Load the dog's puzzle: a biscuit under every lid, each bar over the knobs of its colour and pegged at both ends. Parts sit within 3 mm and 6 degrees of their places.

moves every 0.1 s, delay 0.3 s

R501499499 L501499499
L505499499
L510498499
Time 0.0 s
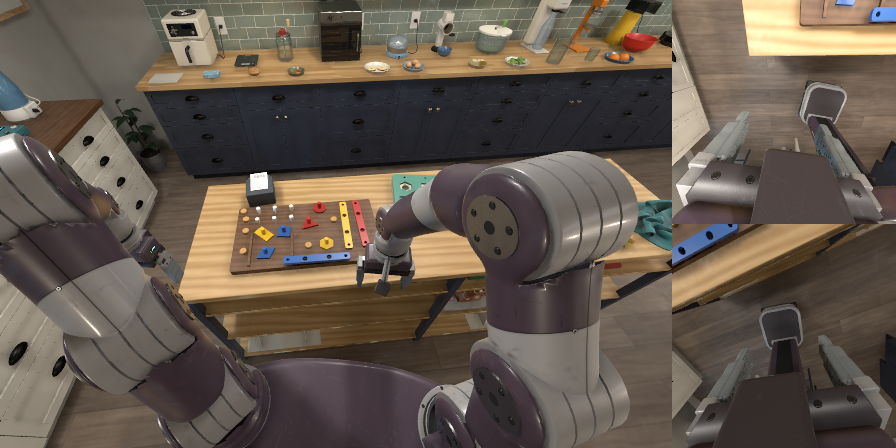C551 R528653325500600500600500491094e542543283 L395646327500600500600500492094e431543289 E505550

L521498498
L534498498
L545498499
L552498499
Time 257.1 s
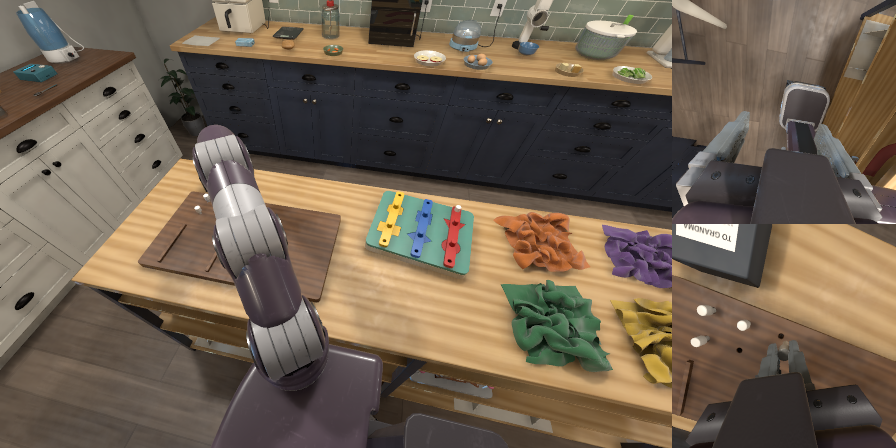C552 R423662410493598520595500531016e454576342 L397646190500600500520500598094e444538189 E422551

R553489481499518499500
R554494481500518499500
R554496481500518499500
R554498480499518500500
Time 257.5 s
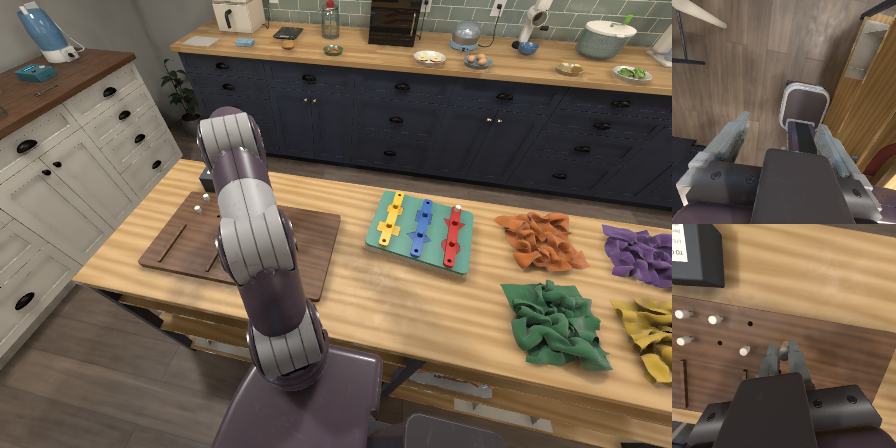C552 R443655403498598521600500508016e463563335 L397646191500600500520500598094e443538189 E422551

R555499480499519500500
R555499480500519499500
R554499481500518499500
R554499480500518499500
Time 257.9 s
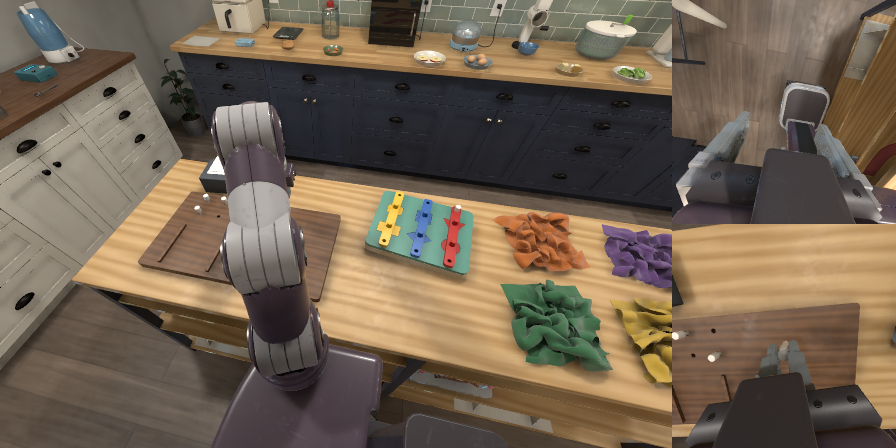C552 R465654396503598521598501482016e473557329 L397646191500600500520500598094e443538189 E422551

R555499480499518499500
R554500480499518499500
R554500480500519499500
R554499480500519499500
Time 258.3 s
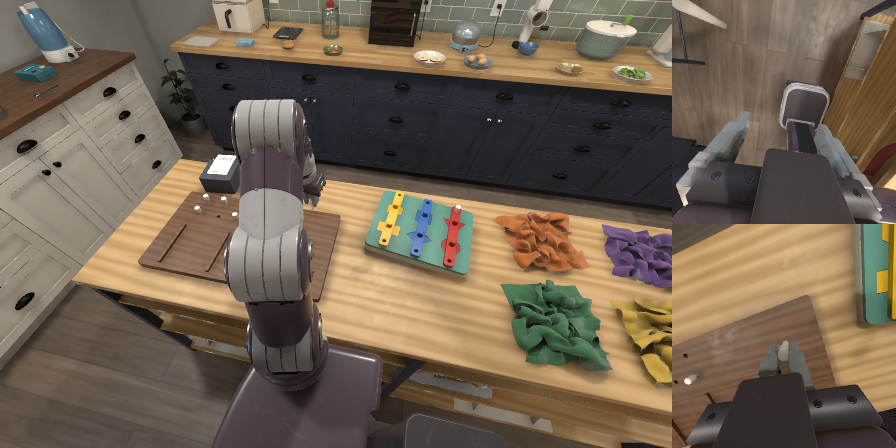C552 R487654388509598519590500457016e482553324 L397646191500600500520500598094e443538189 E422551

R555499480500518499500
R554500480500518499500
R553500480500518499500
R554500480499519499500
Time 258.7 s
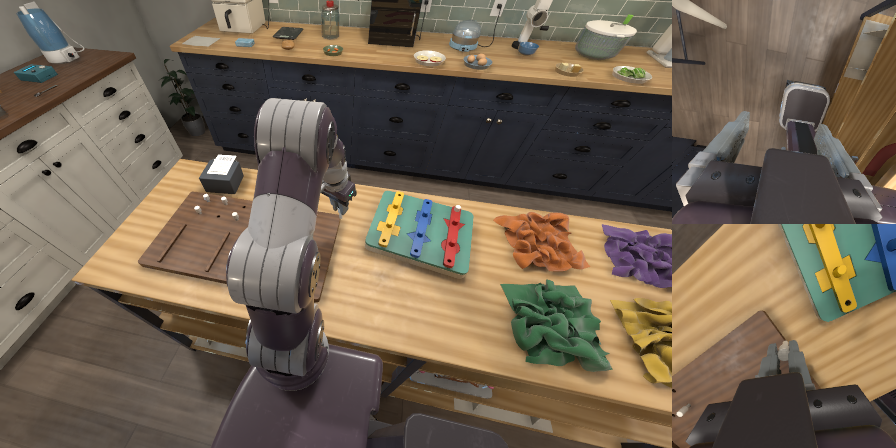C552 R509654381513598516576500435016e491552321 L397646191500600500520500598094e443538189 E422551

R554501480499519499500
R554502480500518499500
R554504480500518499500
R552507480500518499500
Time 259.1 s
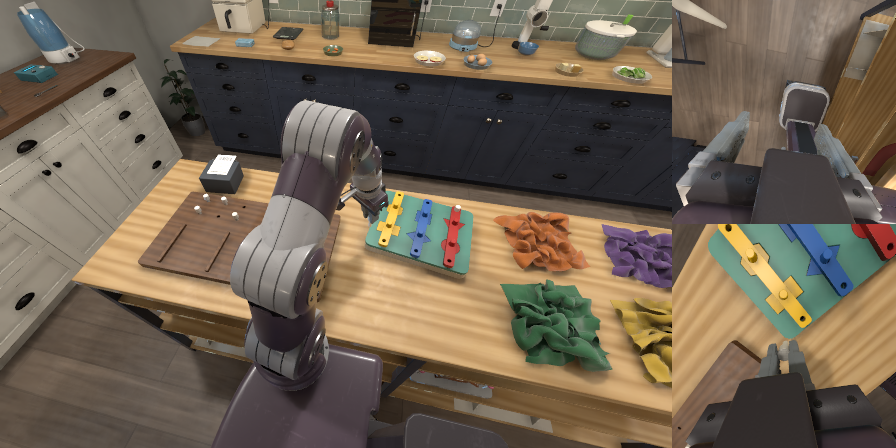C552 R531654373517598512557500418016e499553319 L397646191500600500520500598094e443538189 E422551

R550511481500517499500
R543515483500515499500
R532518487500511499500
R519517492500507499500
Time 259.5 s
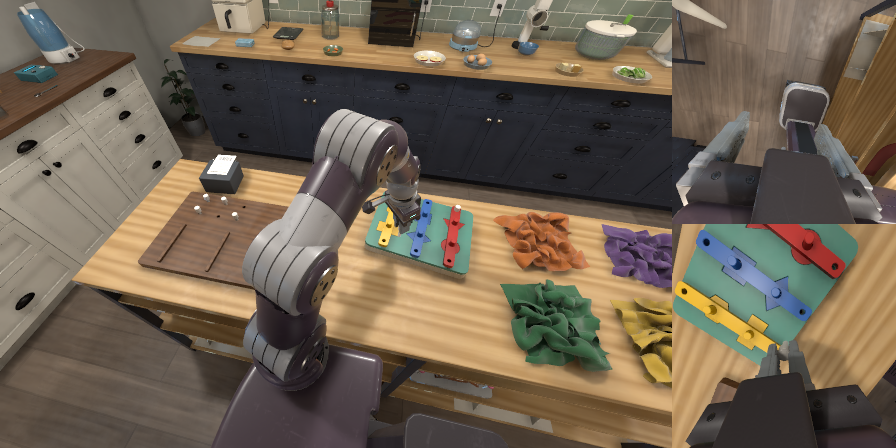C552 R552657365519598507535500406016e510557319 L397646191500600500520500598094e443538189 E422551

R508513496
R501506499
hold
R499499499
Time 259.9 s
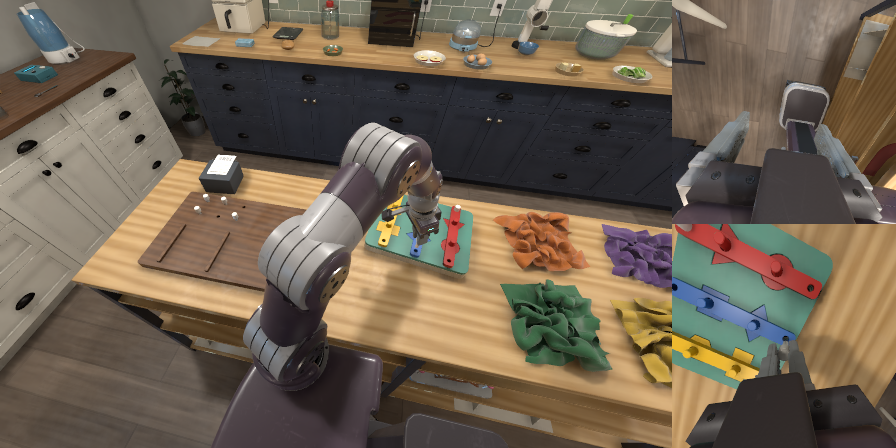C552 R561664362520598505525500403016e516562320 L396646191500600500520500598094e443538189 E422551

hold
hold
hold
R499500500
hold
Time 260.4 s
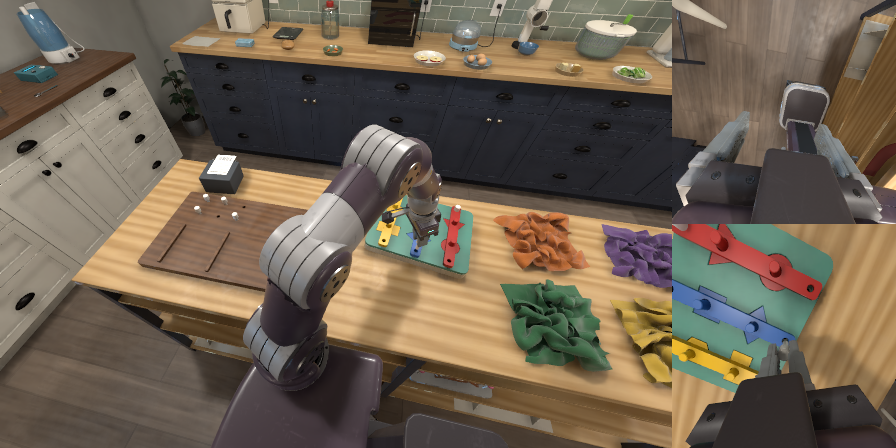C552 R561665362521598505525500403016e516562320 L397646191500600500520500598094e443538189 E422551

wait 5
R499500499
R499501499501500500500
R498503499
R499503499
R499504499500500501500
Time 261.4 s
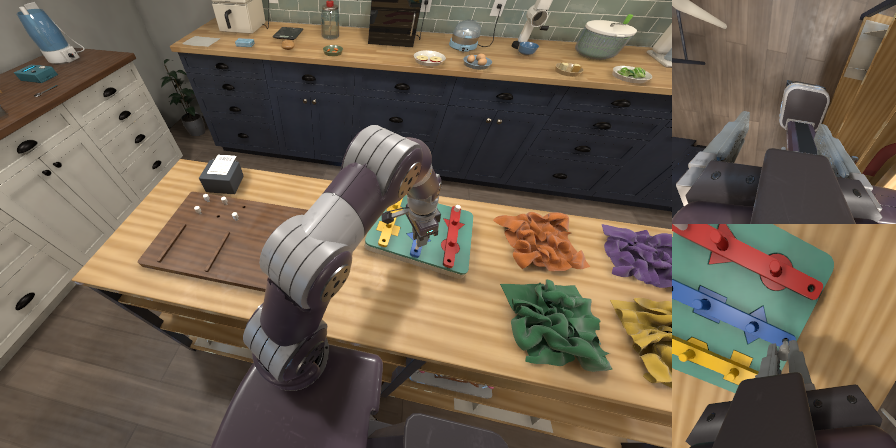C552 R561665362521598505525500403016e516562321 L397646191500600500520500598094e443538189 E422551

R499504499
R499504499
R499505499
R500505499
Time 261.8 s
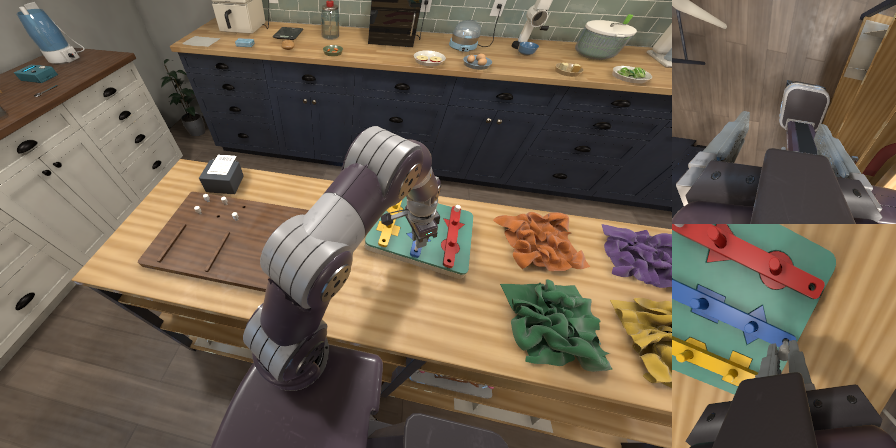C552 R561667362520598506525501403016e517563321 L397646191500600500520500598094e443538189 E422551

R499505499
R499504499
R499504499
R500505500
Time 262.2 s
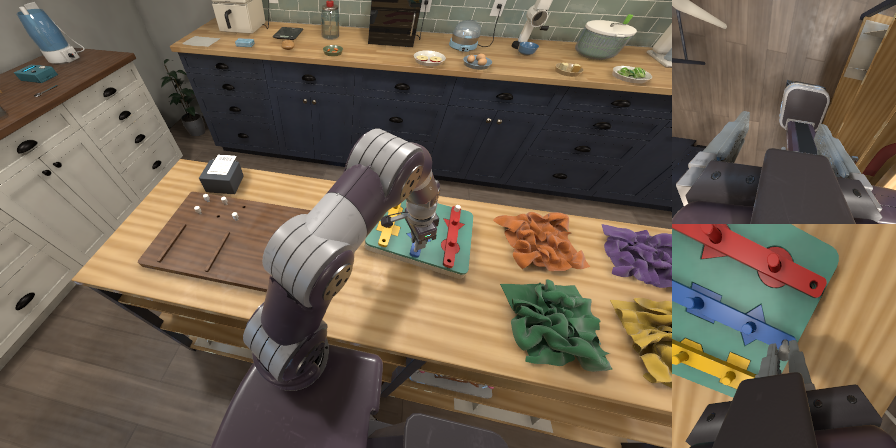C552 R561670362520598506525501403016e518565322 L397646191500600500520500598094e443538189 E422551

R500505500
R499505499
R499505499
R499504499
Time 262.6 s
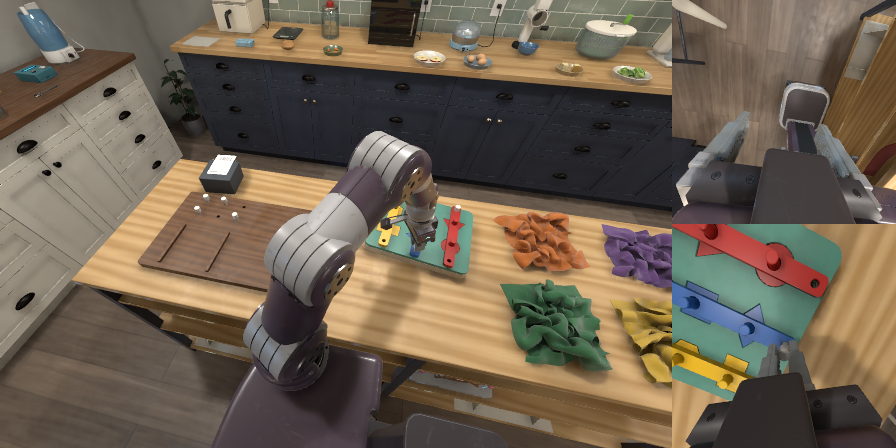C552 R561672362520598506525501403016e518566323 L397646191500600500520500598094e443538189 E422551

R499504499
R499505499
R499505499
R499504499
